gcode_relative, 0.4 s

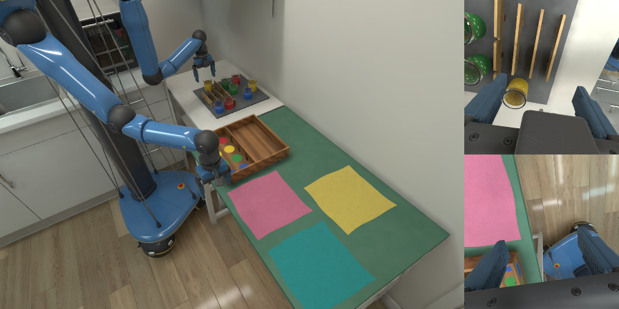R 636 -151 162, 0 0 -100, -50 -87 0, 94. L 158 501 157, 0 0 -100, -50 -87 0, 94. Base. Camera 1019 -601 920, -39 58 -71, 87 49 -7

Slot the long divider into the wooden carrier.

T2 G91 G1 X22.3 Y32.9 Z-11.7 A-0.1 B0.0 C-0.6 S52.9
